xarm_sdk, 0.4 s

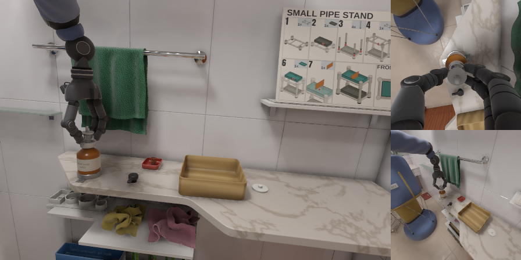R 474 236 140, 0 0 -100, 51 86 0, 30, tips 0 -26 176, 15 26 177, -15 26 178. Camera 702 -460 345, 17 95 -25, 98 -16 7
arm.set_servo_cartesian([473.5, 235.8, 139.8, 179.8, 0.1, 149.2])
arm.set_gripper_position(167)
arm.move_thumb(0.0, -26.4, 176.0)
arm.move_index(15.2, 25.8, 177.2)
arm.move_middle(-15.2, 26.5, 177.6)

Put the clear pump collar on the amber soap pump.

arm.set_servo_cartesian([474.9, 235.0, 138.0, 179.8, 0.1, 149.2])
arm.set_gripper_position(203)
arm.move_thumb(0.0, -30.2, 176.1)
arm.move_index(15.2, 29.5, 177.2)
arm.move_middle(-15.2, 30.2, 177.7)
